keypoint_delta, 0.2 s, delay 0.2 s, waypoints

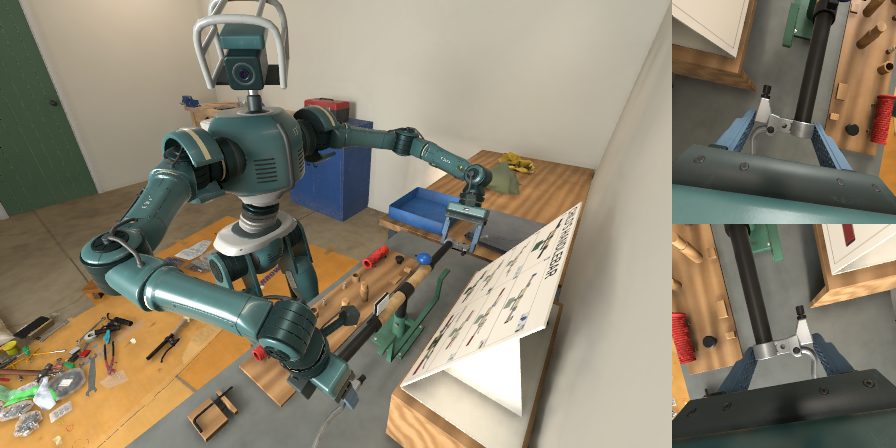R -5 509 325, 27 93 23, 76 -6 -64, 76. L 369 508 775, -23 91 -35, -77 5 64, 76. Base. Camera 656, 0 49 87, 100 0 0

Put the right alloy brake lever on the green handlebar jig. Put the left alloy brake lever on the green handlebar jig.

R504500506508499494494500507 L495500496507499493491501505 B500500500
